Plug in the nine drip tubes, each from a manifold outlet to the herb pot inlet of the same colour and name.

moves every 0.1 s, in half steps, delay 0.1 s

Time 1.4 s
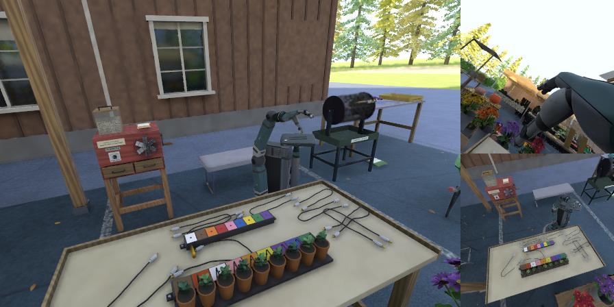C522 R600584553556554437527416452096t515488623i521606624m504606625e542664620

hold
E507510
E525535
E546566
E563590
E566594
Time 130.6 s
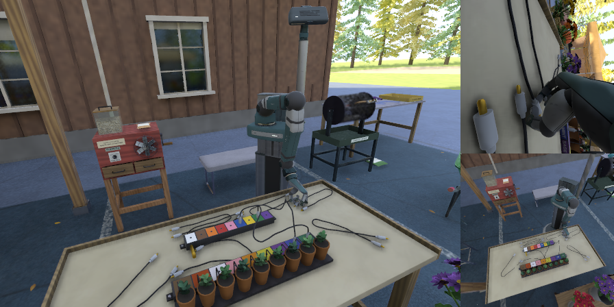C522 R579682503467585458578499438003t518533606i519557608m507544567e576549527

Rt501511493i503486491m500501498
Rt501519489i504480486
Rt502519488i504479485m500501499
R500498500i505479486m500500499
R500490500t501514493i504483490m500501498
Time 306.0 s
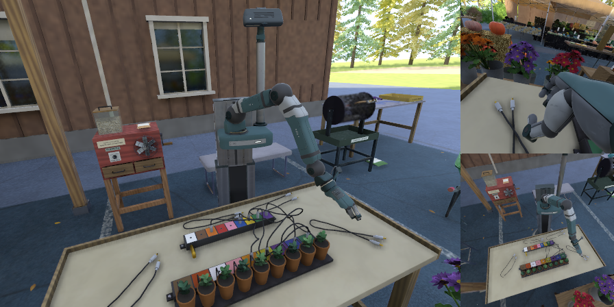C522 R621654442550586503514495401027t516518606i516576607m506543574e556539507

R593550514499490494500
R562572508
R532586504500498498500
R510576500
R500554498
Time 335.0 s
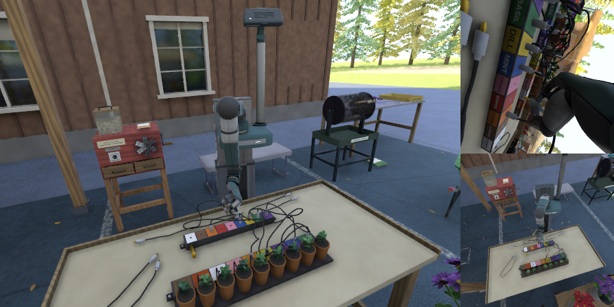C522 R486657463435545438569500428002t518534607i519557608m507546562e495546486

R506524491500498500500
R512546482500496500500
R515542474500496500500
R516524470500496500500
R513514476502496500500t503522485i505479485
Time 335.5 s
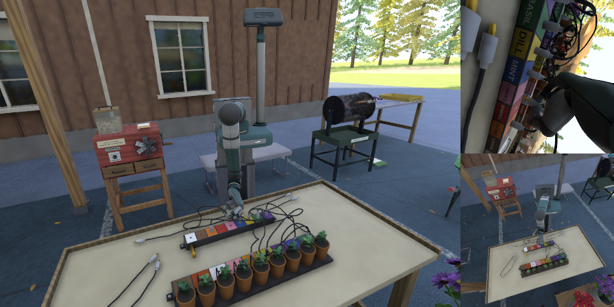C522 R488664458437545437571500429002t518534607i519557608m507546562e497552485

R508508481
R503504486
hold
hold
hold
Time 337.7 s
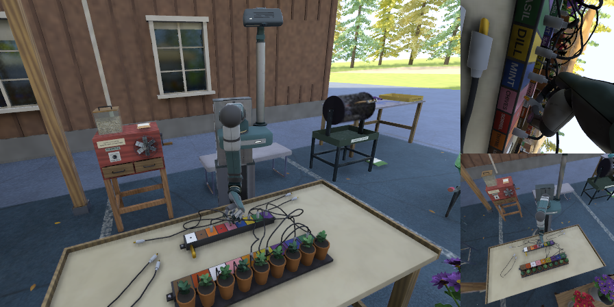C522 R489667455439548437569495428001t518535606i518557609m507546562e498554484

R494504491515502497500
R494504497
R496506499502500500500
R498508500
R503510507
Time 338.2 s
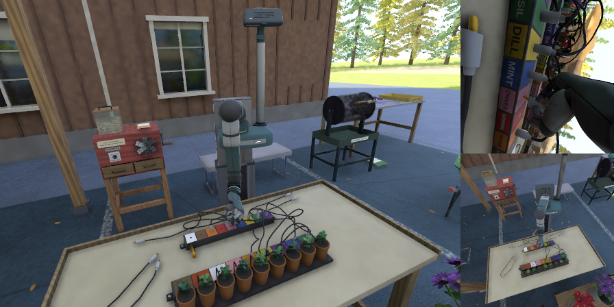C522 R488668454439555442568500427001t518535606i518557609m507546562e497549485

R508510512500498502500
R511508514500496502500
R513508517t503523486i505478484
R509510514
R506510511502498502500
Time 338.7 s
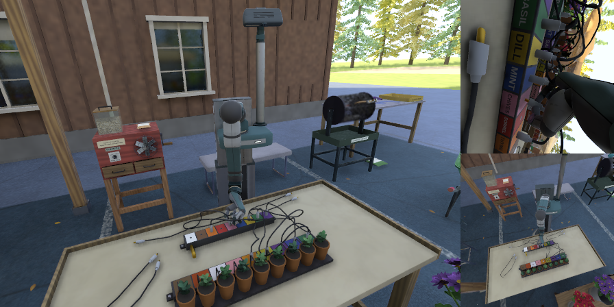C522 R490668456440555441570499428001t517535607i518557609m507546562e499550485

R503508507t504523484i506476482
hold
hold
hold
hold
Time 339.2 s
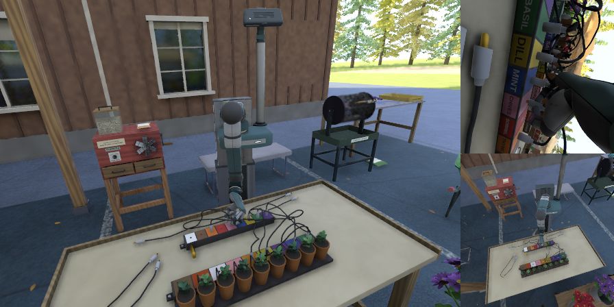C522 R490669456440555442570500428001t517535607i518557610m507546562e499551485

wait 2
R500510508
R498516508
R500520510
R502526511
R502530513
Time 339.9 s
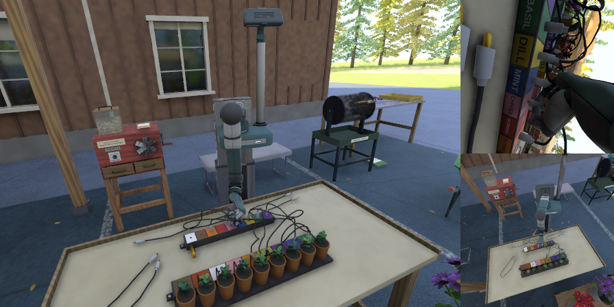C522 R490670456440555442569499428001t516536606i518558610m507546562e498552485

R500530512502498502500
R500524512
hold
R498508508
R499498506
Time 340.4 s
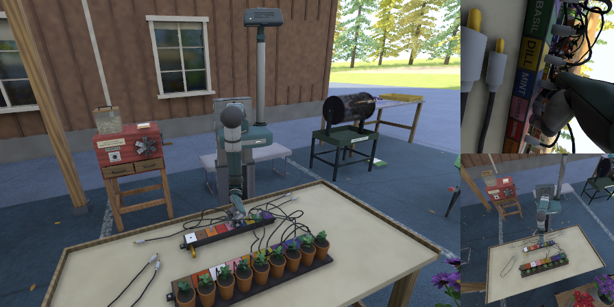C522 R490673457440555441569499428001t515536606i518558610m507546562e498555484

R499496506
hold
hold
hold
R499500506t503519488i505478484m500499501
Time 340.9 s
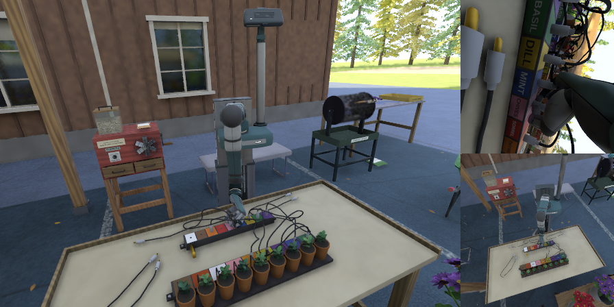C522 R490672457440555442570500428001t517536606i518558610m507546562e498554484

R501500506t501506497i502493493m500499505
R508486514t498489500i499511497m500497508
R516466521500494502500t498483500i498517498m500499507
R530440534500492502500t498481501i498517499m499500508
R539416538498490500500t500488502i498512500m499501507
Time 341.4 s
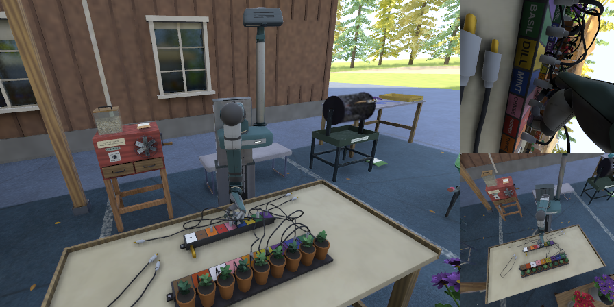C522 R491669458440555442570501429011t516529606i517567607m507543569e499551485

R524402525t500495500i499503500m500500504
R497400507500502498500i500499500m500500501
R458414488502512498500
R426434471503520496500
R401462463505528497500
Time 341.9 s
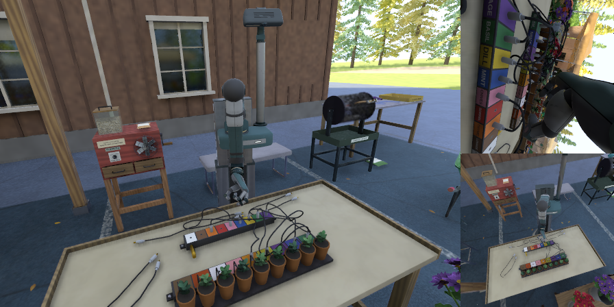C522 R493646463441556441571500429027t516518606i516576607m506544575e500527494

R386484466505530495500
R380496477503532494500
R382498487503530494500
R383498492503530494500
R384498490503528493500
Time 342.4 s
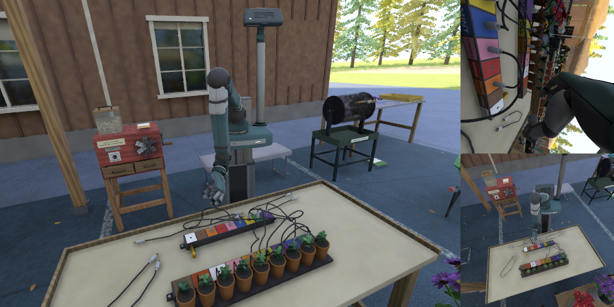C522 R465641456431560460550500414027t516518606i516576607m506544575e485518503

R383500485503528493500
R379498483503526494500
R379498481503524494500
R379500481503524494500
R381504481501522494500
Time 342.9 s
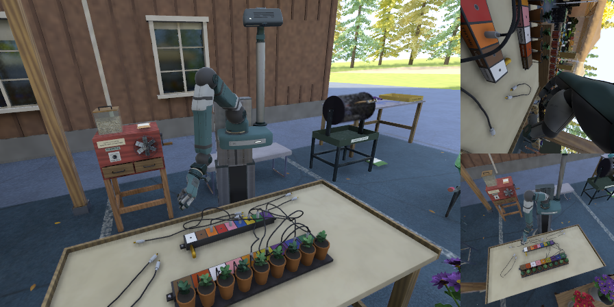C522 R434641453428566479528500404027t516518606i516576607m506544575e471518508

R386510480501520494500
R396532482501518494500
R405556484501516494500
R418584484501512496500
R425600485501510496500
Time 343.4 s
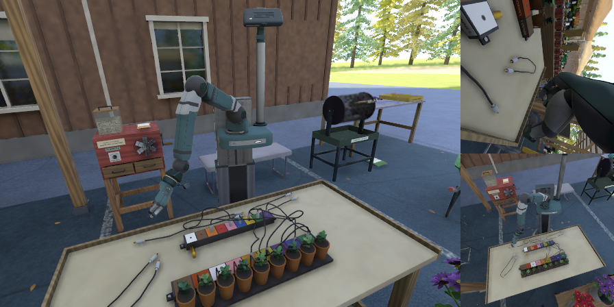C522 R406648448429570493511501401027t516518606i516576607m506544575e459527509

R433604487501510496500
R439596488501508496500
R455574489500506498500
R471550492
R489526496498502500500
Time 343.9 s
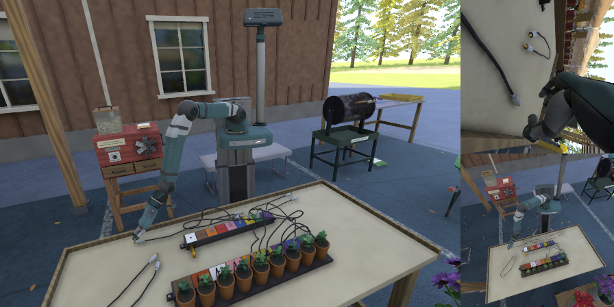C522 R388671445431573500502502400027t516518606i516576607m506544575e449552505

R498510498
hold
hold
hold
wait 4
R507506503498500498500t502511500i502488500
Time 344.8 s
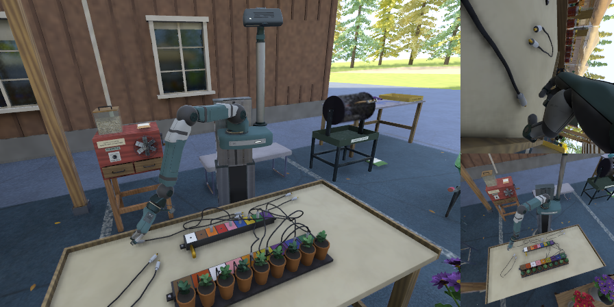C522 R387675445431573500501501400027t516518606i516576607m506544575e448556505

R515512507498502498500
R515518507498502498500t501510500i501488500
R509520504498502498500t501505500i501490500
R506524501t500503500i500495500
R502524500t500505500i500495500
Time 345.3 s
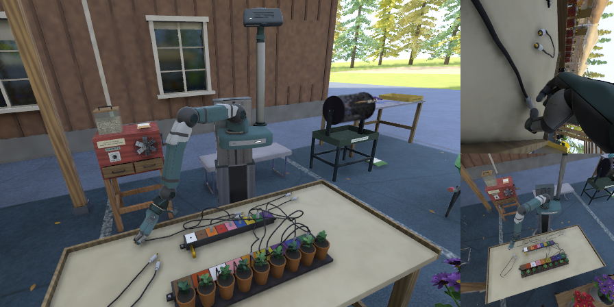C522 R389679446433574500500499400008t518529607i518561608m506543574e448558505

R500518500t500505500i500499500
R500510500t500498499i501496499m500500499
Rt500499498i501494497m500500497
R502504500t500500498i501493497
Rm500500497
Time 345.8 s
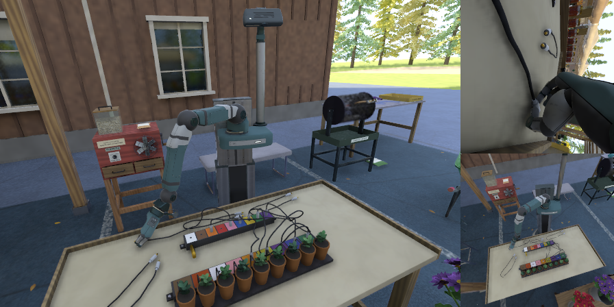C522 R390682446433574500500499400005t517531606i519556607m506543573e448562504

R500502500t501504499i501495499m500500497
Rt501503499i501496499m500500497
Rt501502499m500500497
Ri501495498m500500497
Rt501502498i501494497m500500497
Rt501503498m500500497
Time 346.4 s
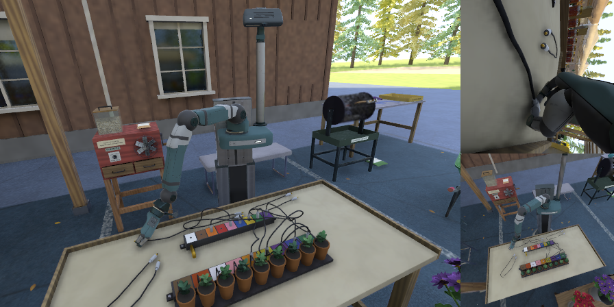C522 R390682446433574499500499400003t518532606i519557608m506544567e448562504

Rt501504498i501492496m500500497
Rt501511494i502486491m500501499
Rt502518489i504480486
Rt502519488i504479485m500501499
R500502500t502521487i504477484
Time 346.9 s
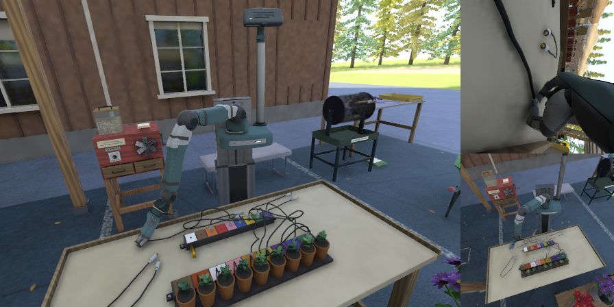C522 R390682446433574499500499400003t518533606i519557608m506544565e448562504

R502488500
R504470501
R512440502498500500500t502520487m500500499
R521414506t502516490i504481487m500501498
R531398508496500497500t501512492i503485490
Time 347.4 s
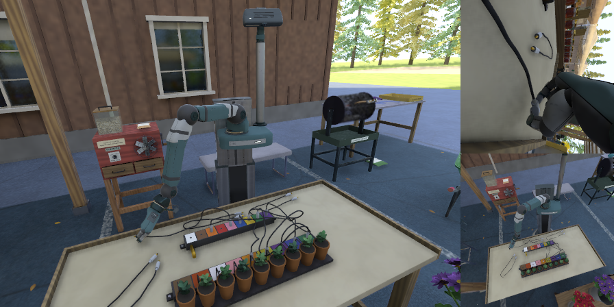C522 R392674446433574499500499400003t518533607i519557609m506545563e449555505

R537392509t501513492i503484490
R539392510497500495500t501515490i504482488
R543392510t501517489i504481486m500500501
R551396512497498495500t501519487i505479484
R557400509497496495500t501521485i505477482
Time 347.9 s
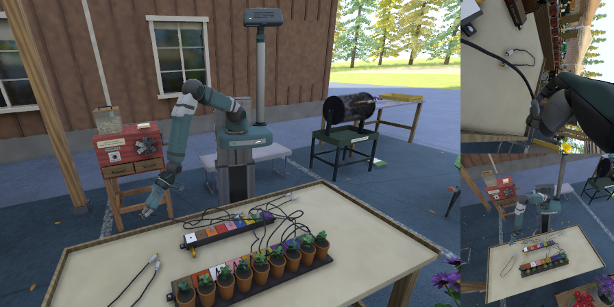C522 R402646448435576496501496400004t519533607i519556609m506546562e457529510

R566406509497496495500
R574410508497494495500
R576414509497494493500
R578414507497494493500
R578412507495494493500
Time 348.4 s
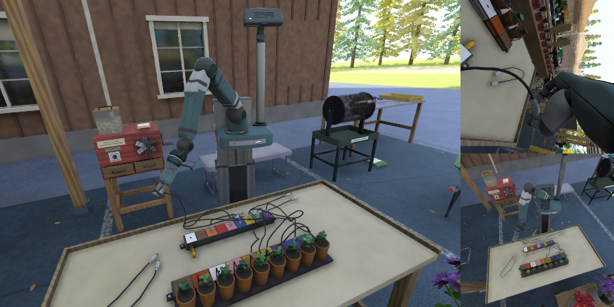C522 R420622450439579490505492400003t519533608i519556609m506546562e471507520

R578412507495492495500
R580414505495492493500
R581418502496492491500
R585426494494492489500
R590434487493494484500
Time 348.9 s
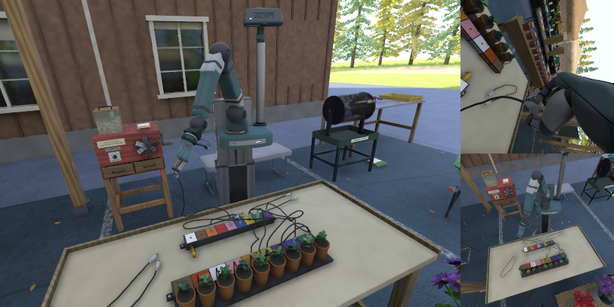C522 R441600452445581483512487402003t519533608i519556609m506546562e487492536

R598444480492494480500
R601452473490496478500
R604456469490496476500
R604456467491496474500
R600464467489498471500
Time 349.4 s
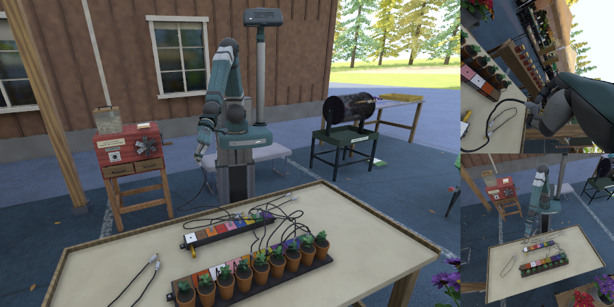C522 R467587446461588474512477404003t519533608i519556609m506546562e498486549

R594478465490502467500
R581506461489510461500
R566534456487518453500
R554558451486526446500
R546570450487530442500
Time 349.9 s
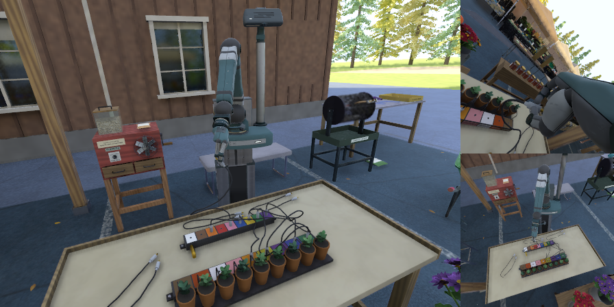C522 R488588436490594466493466406003t519533608i519556609m506546562e501487545

R540578453487532440500
R535582458489532441500
R521586463489532441500
R510592469489534443500
R503596474489534443500
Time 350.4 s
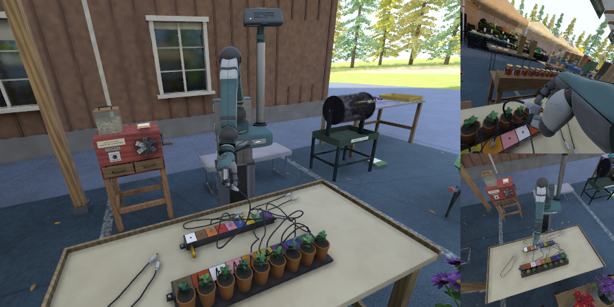C522 R497609424527585455450472418003t519533608i519556609m506546562e499498522

R498598477488532445500
R494600476490530449500t500520485i505479484
R492604478492526456500t500522484i505478482
R492608480494518468500t500520485i505479484
R489610482496512481500t500522484i505478483
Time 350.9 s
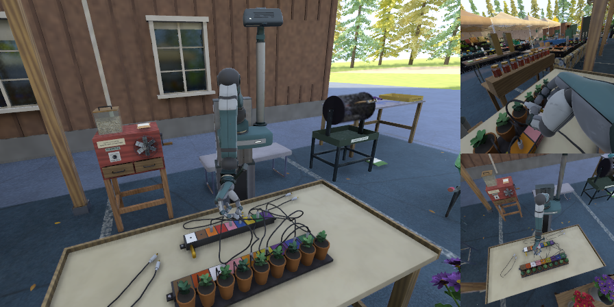C522 R498635417547564439423495436003t519533608i518556609m506546562e497519499

R491608474498508489500
R493602464499504494500
R497590453i505478482
R499576445
R499554453500500500500
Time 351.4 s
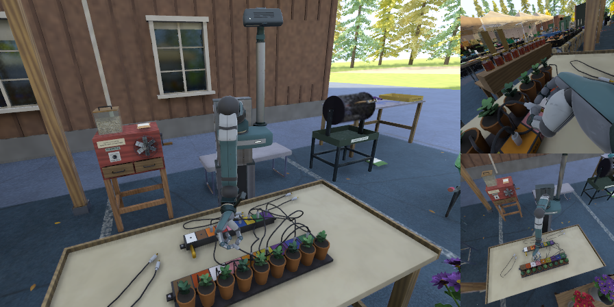C522 R497661407549559436420500440003t518533608i519556609m506546562e496546486

R500532469
R499514485
R499502496500500502500t502521485i505479484
Rt501517488i504482487m500500499
Rt500513490i503485490m500500498
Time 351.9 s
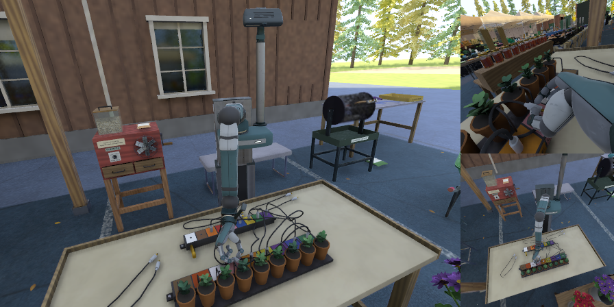C522 R497667402549559436421500439003t517533608i519556609m506546562e496556484

R498500500t500510492i503488492m500500499
R503504496495504493500
R505510493489508484500m500500501
R508514489486510479500
R508514489488508477500
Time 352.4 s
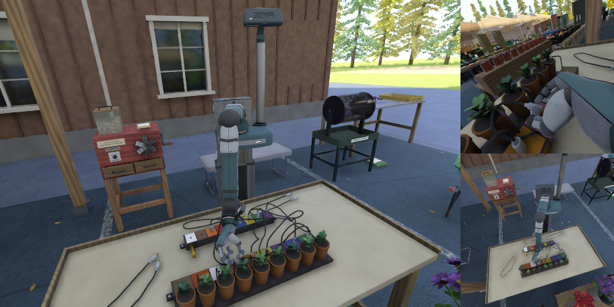C522 R498668401551552431419503442003t517533607i518557609m506546562e496558484

R505508493492506486500
hold
hold
R500498502500500500500
hold
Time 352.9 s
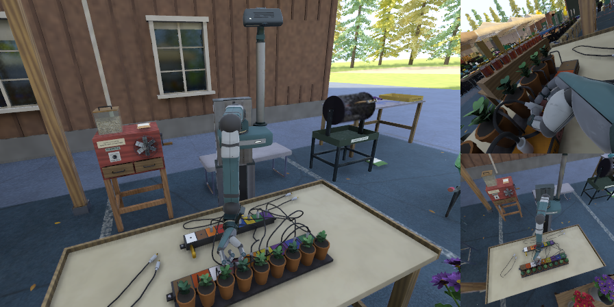C522 R499669399553544428417507444003t517533607i518557609m506546562e497563483

hold
R500502500
R500506500
R500508500
hold
R500502500
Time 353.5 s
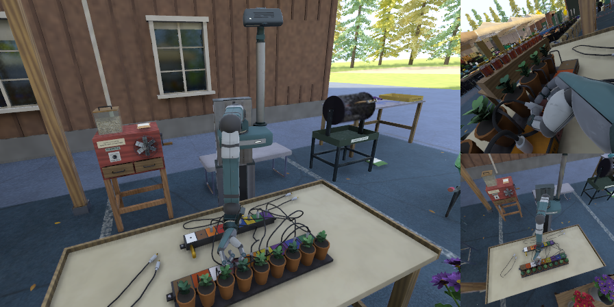C522 R499670399553544428417507444003t517533607i518557609m506546562e497564483

Rt501509494
hold
hold
R497498504t501510494i503486491
R497496507t501512493i503484489m500499501
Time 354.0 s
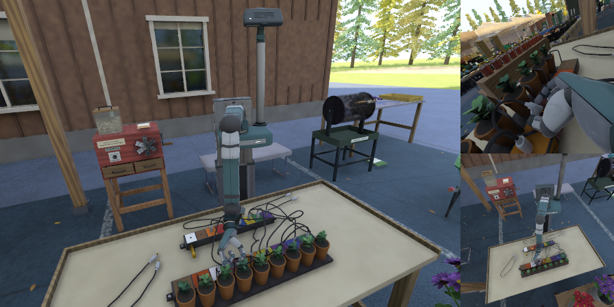C522 R499670399553544428417507444003t517533607i518557609m506546562e497564483

R494496509500502500500t502515491i504482487
R493496507t502516490i504481488
R493496507t502512493i503485491m500501499
R495496507t502511494i503486492
R495498507500502500500
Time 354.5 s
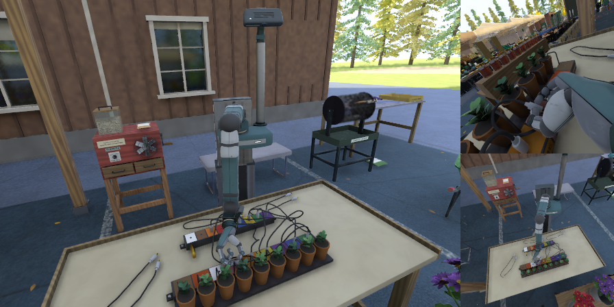C522 R498669401552544427417507445003t517533607i518556610m506545562e496563483

R493498507
R493500507
R495502507498502500500
R497502506
hold
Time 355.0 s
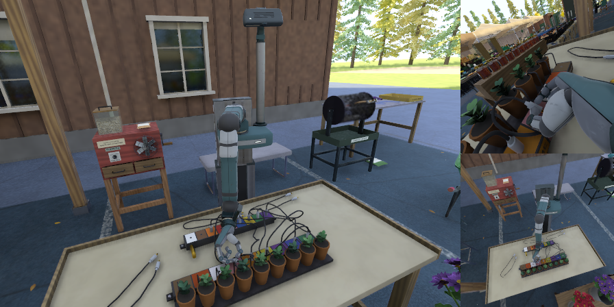C522 R496669403551544426416507446004t518533608i518556610m506546562e495562483

hold
R509500483500498500500
R516500469500496500500
R515500474
R506502491
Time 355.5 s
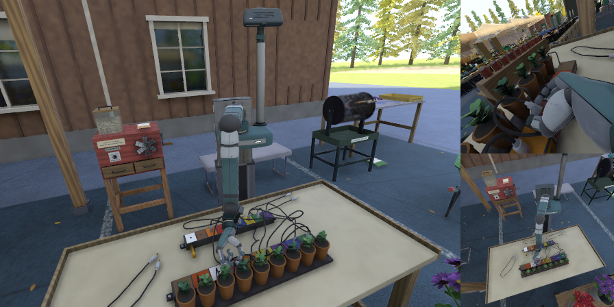C522 R498669399552544427417507445004t518533608i518556610m506546562e496564483

R500508500
R498512502
R500510500
Rt500513492i504484490m500499501
Rt500516491i504482488
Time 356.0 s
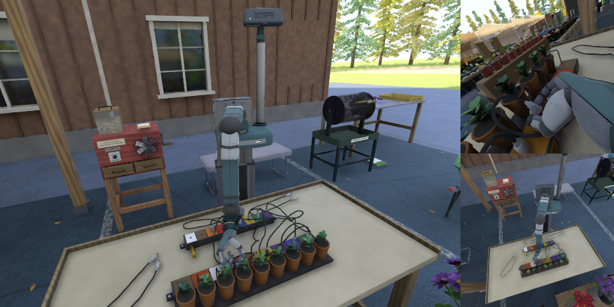C522 R499671399553543427417507445004t519533608i518556610m506546562e497565483

Rt500518489i504480486
Rt501521486i505478483
R500504502t501523485i505476481
R497504504i505476481
R497504507
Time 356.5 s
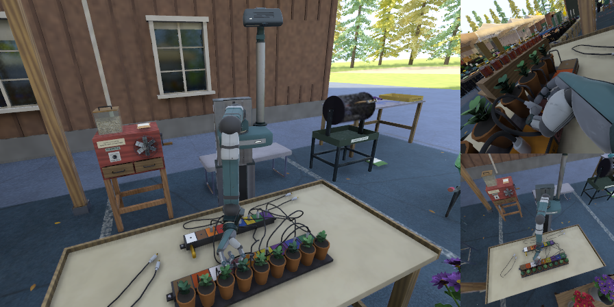C522 R499671399553543427417507445003t519533608i519556610m506545563e497565483

R494504509502502500500t501523484
R491504513
R491504515
hold
hold
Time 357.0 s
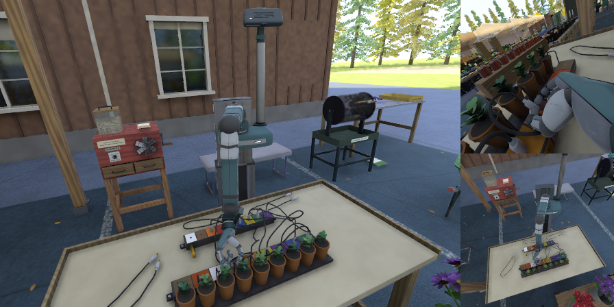C522 R497671401552544427417507445003t519533608i519556610m506545563e496565483

hold
R499504506
R496504509
R496504511
R496504511
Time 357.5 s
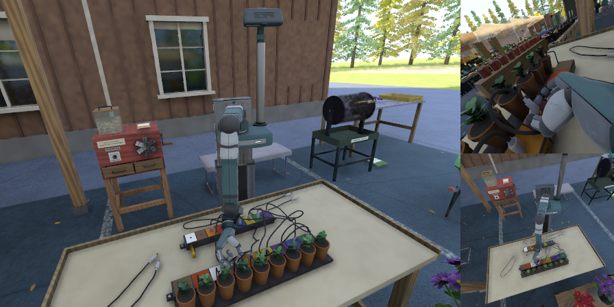C522 R497671401552544426416507445003t519533608i519556610m506545563e496564483

R496504509500502498500
R498504510
R498504510
R498504510
Rt502518488i504483487
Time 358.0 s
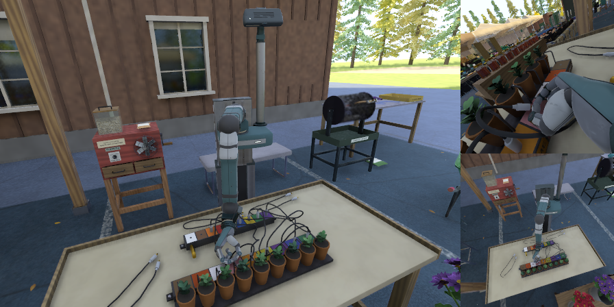C522 R496671403551544426416508446000t518538605i520549606m506545563e495564483

R500500502t502519488
Rt502520487i504482486
Ri505481484
Rt503521486
hold
hold
Rt503521485
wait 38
R500498502
R495488505t502518489i504484487m500500501
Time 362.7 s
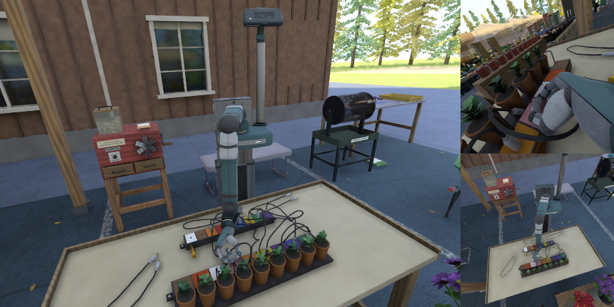C522 R496671404551544426416508446000t518539606i520548607m506545563e495564483

R492476511504500503500t501506496i501499495m500499505
R492462521510496510500t499492500i498515500m500499509
R492452529517492520500t499486501i498519501m500499506
R501450539527484530500t499486502i497517502m500500503
R510456543532476535500m500500502
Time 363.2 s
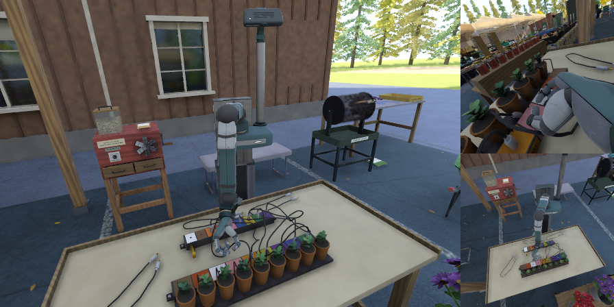C522 R494663409549555432417504444008t517531606i518563607m506544570e494553485

R524468543530474532500m500500504
R533482541522476525500
R533492531514484513500
R529500520505490505500
R519502508
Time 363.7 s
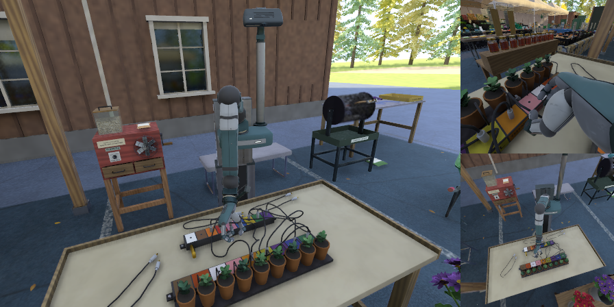C522 R500658420545576454428500430016t517526607i517569608m506543574e497536490

hold
R502500500
hold
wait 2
R504502501t500505500i500495500
R506502503
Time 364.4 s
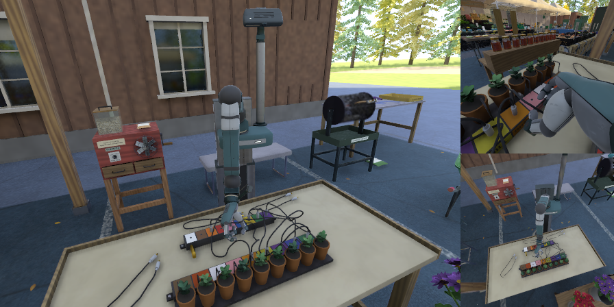C522 R502659420545576454429500429016t517526607i517569608m506544574e498536490

R506502503
Ri500495500
Rt500501500i500495500
Rt500497500i501495500
Rt500496500i501495500
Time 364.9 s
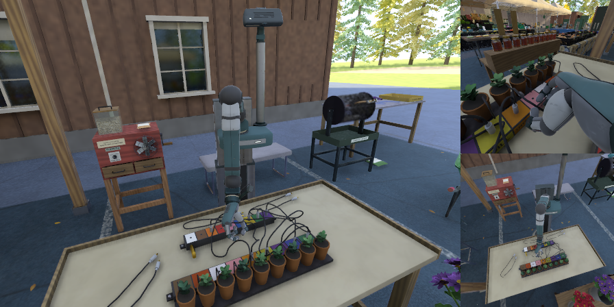C522 R503659421546576454430500429007t517531607i518561608m506544574e498536490

Ri501495500
Ri500495500
Ri500495500
Ri500495500
Rt500503499i500498499
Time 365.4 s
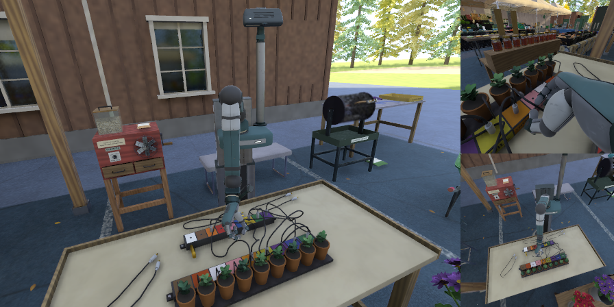C522 R503659421546576454430500429007t517527607i519554608m506543574e498536490

Rt500505500i500497500
Rt500505500
Rt500505500
Rt500505500
Rt500505500i500500499
